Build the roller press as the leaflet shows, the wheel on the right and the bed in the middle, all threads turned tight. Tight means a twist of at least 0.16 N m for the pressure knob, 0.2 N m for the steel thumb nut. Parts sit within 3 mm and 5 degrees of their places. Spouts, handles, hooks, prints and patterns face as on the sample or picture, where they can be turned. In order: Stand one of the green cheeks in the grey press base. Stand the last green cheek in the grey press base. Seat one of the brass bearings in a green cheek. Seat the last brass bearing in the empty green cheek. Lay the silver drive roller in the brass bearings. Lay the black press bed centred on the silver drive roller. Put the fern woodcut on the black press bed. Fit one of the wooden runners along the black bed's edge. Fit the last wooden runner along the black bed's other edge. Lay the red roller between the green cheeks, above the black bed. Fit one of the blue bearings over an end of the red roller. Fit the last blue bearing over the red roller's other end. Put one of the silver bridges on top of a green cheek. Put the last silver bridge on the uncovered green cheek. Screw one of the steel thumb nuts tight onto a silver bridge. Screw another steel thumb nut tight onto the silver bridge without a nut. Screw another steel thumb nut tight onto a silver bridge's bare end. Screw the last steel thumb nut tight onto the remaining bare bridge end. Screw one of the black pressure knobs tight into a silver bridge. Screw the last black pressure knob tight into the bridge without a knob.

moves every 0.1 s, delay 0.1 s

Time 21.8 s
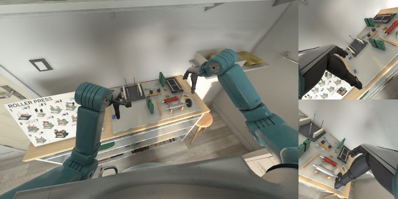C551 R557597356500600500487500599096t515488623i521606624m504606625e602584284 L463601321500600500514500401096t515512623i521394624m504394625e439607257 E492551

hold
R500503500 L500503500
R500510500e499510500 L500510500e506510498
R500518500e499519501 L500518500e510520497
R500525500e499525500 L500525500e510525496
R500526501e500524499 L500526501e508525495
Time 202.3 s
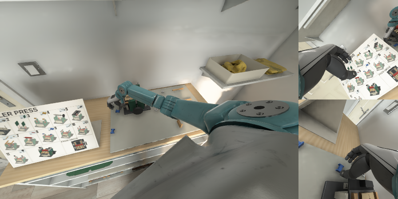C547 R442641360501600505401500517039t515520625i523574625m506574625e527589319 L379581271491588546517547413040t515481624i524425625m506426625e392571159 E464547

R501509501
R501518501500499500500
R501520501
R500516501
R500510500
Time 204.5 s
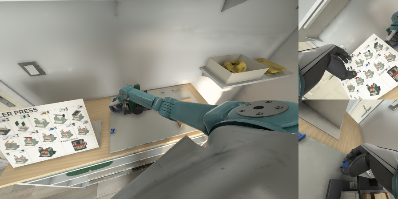C547 R442649360501600505401500516022t516529624i524566625m506567626e525590318 L379581271491588546517547413040t515481624i524425625m506426625e392571159 E464547

hold
hold
R500488500
R500475500
R501462502500501500500
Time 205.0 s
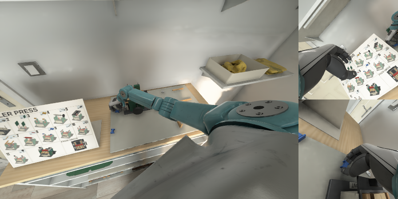C547 R442647360501600505401500516022t516529624i524566625m507567626e525590318 L379581271491588546517547413040t515481624i524425625m506426625e392571159 E464547

R503453504500503500500
R506444509499507500500e510485516
R510439514499512500500
R514439521500517500500
R517446526500522500500
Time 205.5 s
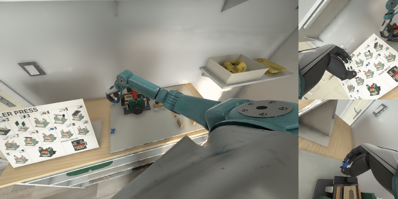C547 R444622364501600505403500526022t516529624i524566625m507567626e530584324 L379581271491588546517547413040t515481624i524425625m506426625e392571159 E464547

R522465532500528499500
R525484537500532499500
R527496540500533500500
R527500540500534500500
R526506539500533500500
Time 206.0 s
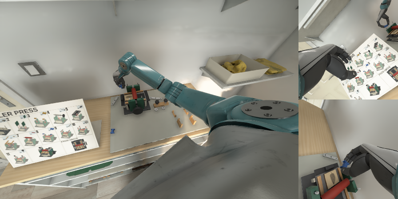C547 R456605381504600504428500570022t516529624i524566625m507567626e533579329 L379581271491588546517547413040t515481624i524425625m506426625e392571159 E464547

R524512536500530500500
R520519530501526500500
R516523523501520500500
R509522513501512499500
R503518505
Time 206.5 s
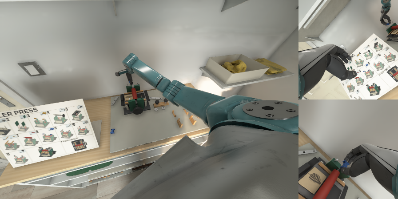C547 R468612398504600501471500596022t516529624i524566625m507567626e530577329 L379581271491588546517547413040t515481624i524425625m506426625e392571159 E464547

R500511501500501500500
hold
hold
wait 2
R500501500
R500503500500502500500
